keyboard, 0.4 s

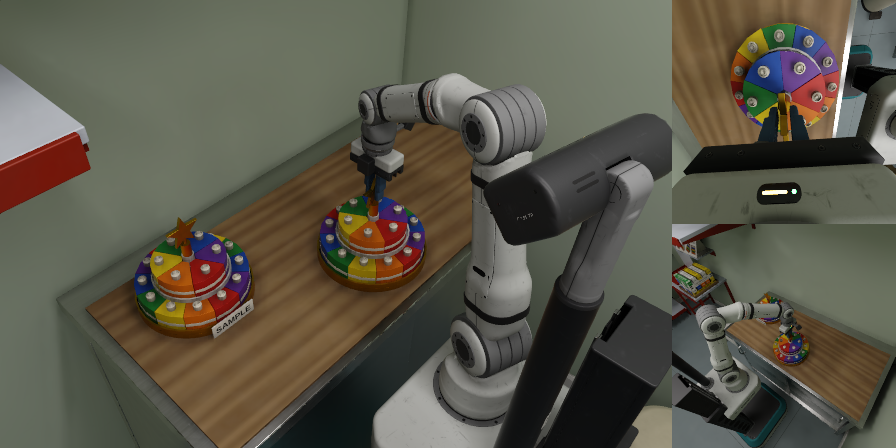R 86 847 1018, 0 100 1, 72 1 -69, 16. Base. Camera 1941, 0 68 73, 100 0 0

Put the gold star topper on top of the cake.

> r55 z50
